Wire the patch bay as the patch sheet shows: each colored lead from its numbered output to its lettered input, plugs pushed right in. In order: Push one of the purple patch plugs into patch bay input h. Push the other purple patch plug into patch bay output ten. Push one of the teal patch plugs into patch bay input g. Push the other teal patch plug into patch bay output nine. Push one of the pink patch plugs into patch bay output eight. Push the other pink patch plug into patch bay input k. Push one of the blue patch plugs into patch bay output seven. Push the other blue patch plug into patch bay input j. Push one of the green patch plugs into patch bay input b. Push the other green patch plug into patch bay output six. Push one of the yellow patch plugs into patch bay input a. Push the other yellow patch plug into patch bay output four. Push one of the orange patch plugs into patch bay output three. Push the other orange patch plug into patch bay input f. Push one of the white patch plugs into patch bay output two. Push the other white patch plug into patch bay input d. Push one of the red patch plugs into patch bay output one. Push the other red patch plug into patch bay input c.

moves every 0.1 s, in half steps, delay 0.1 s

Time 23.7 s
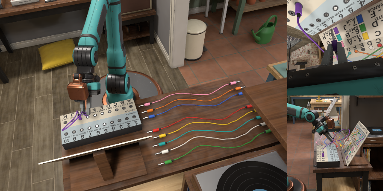C548 R424690400496572431600499493012

R429502487476476502500
R432502488476476501500
R432502487476478500500
R435510487474476499500
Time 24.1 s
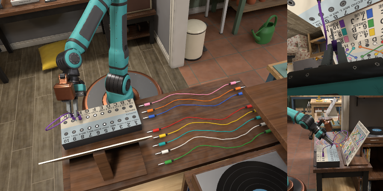C548 R412691398507561421600499509012

R439522487472474498500
R443534489470474496500
R459546493472480495500
R476550497477486495500
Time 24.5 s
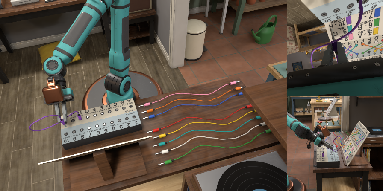C548 R402696396520549415597500522012

R492538500
hold
R502502501498500499500
R501498502
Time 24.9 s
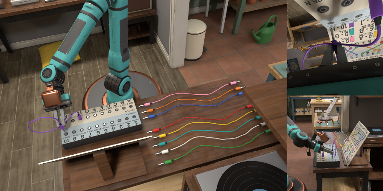C548 R400702395524541412596500527012

hold
hold
hold
hold
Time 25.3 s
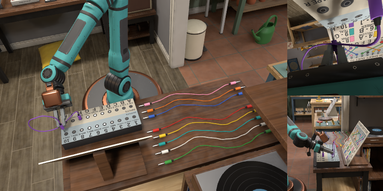C548 R400702395524541412596500526012

R502498501
R504498501
hold
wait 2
R500508500
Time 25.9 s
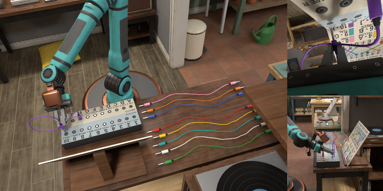C548 R401702395524541412596500526012

R500518500498498499500
R500526500
R499524502
R499522502
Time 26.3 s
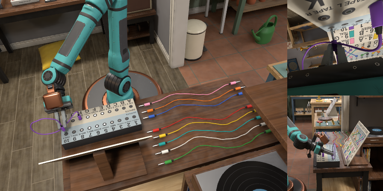C548 R401706395525540412596499527012

R499522502
R499522502
R499522502499502502500
R499524502
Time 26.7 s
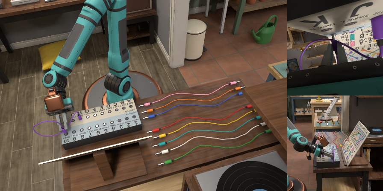C548 R401710395525540412596499527013

R499526502
R499530502
R500528500
hold
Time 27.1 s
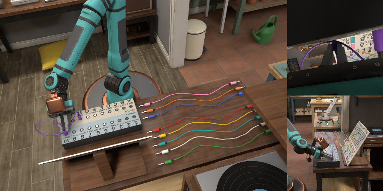C548 R401713395525538411596500527012

R500518500
hold
hold
R500506500
R500498500
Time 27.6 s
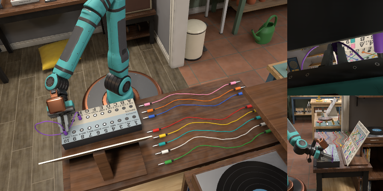C548 R401713395525538411596500527012

R499496502
hold
hold
R499494502500500500513
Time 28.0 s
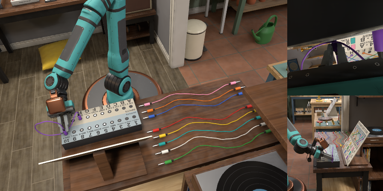C548 R401713395525540412596500527012

hold
R499496502
hold
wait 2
R495482526502498501500
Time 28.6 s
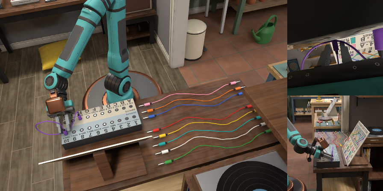C548 R401712395525540412596500527025

R486466552504496501500
R479448581508494502500
R477440593510490503500
R489430599515486506500
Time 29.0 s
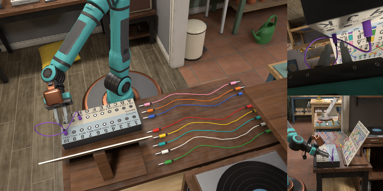C548 R398706405527543414596500529025

R508424593522480509500
R550428557531470515500
R586440515539464517500
R607454483541460522500
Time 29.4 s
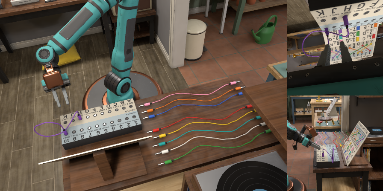C548 R402694418535556425591501542025

R613460472538460522500
R612462470534462525500
R608466471532464524500
R606470472531464526500
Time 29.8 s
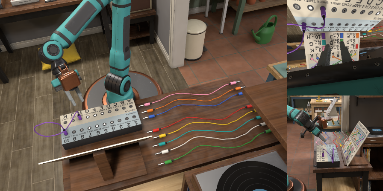C548 R421687413539577450578501562025

R605480471529462527500
R607488471528462529500
R607498470525462532500
R609506471523462533500
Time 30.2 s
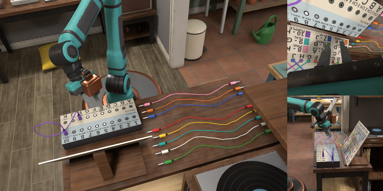C548 R442684408531592476560501580025

R610510470522460536500
R613512471523460538500
R614514469520458539500
R616514469518458540500
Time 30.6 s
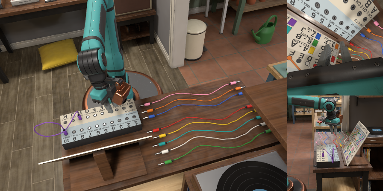C548 R461687402511599495539501592025

R617514468514458544500
R619514470511458545500
R618516470508458545500
R614518471505458546500
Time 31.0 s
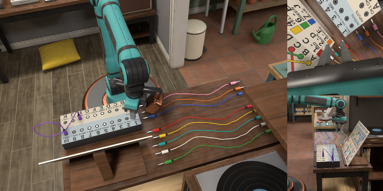C548 R482689396483599502513500599025

R609530471502460546500
R602546473499460546500
R588564476496464542500
R571572480496466536500
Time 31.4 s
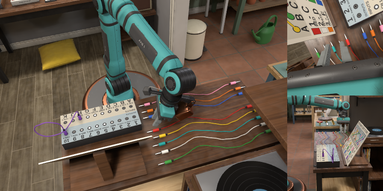C548 R501697391456590495488500599025

R554570486495472528500
R540562491494478521500
R526542495495486513500
R513520499
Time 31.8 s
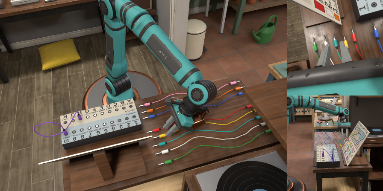C548 R510709388444581485474500596025

R502504501499498502500
hold
hold
hold
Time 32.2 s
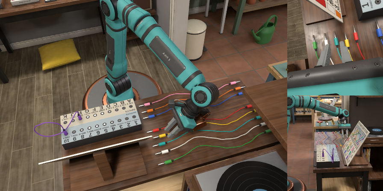C548 R510710388443581484473500596025

hold
hold
R497496503
hold
hold
R498498501
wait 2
R486524498
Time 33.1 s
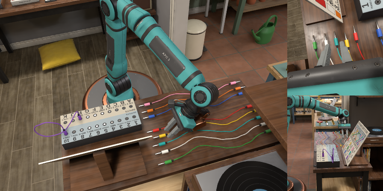C548 R510710388444581484473500596025

R473552494
R467572491
R473572492
R483560495
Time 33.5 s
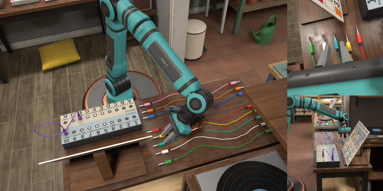C548 R506719387443581484473500596025

R492546500
R497524503
hold
hold
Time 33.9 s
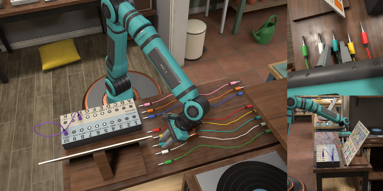C548 R505727387443581484473500596025

hold
R498498499500500500475
hold
hold
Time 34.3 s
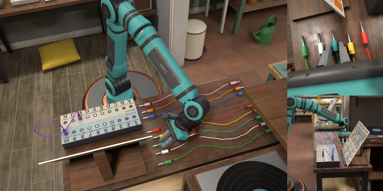C548 R505727386443581484473500596013

hold
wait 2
R505468505501504498500
R509436507502510494500
R501402511502518486500
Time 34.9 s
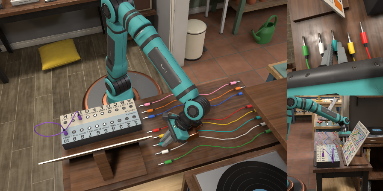C548 R505725387444581485474500597012

R486392515503526480500
R460398522503534470500
R438412527503540462500
R420430528502544456500
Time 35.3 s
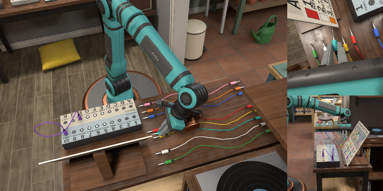C548 R502707389454589495491501600012

R412444531499544454500
R408452529495544454500
R406456532492542454500
R404460531489542455500
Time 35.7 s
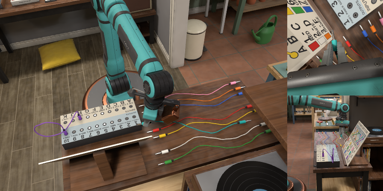C548 R486697394481598503518500598012

R403464534486544456500
R403472532482544459500
R402478536479546461500
R400484537476546462500
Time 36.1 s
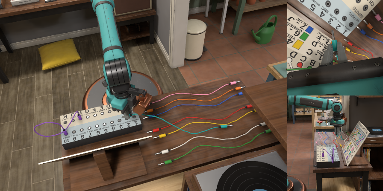C548 R467691401512599494548500588012

R400490538474546464500
R399494539472546468500
R400498540470546470500
R399498540468548472500
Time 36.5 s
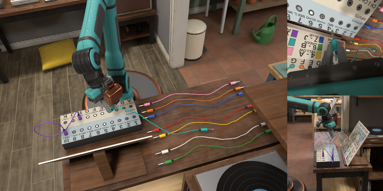C548 R449690407529592472571500571012

R400500539466548475500
R401502539464548477500
R403508538463546480500
R412524535460544482500
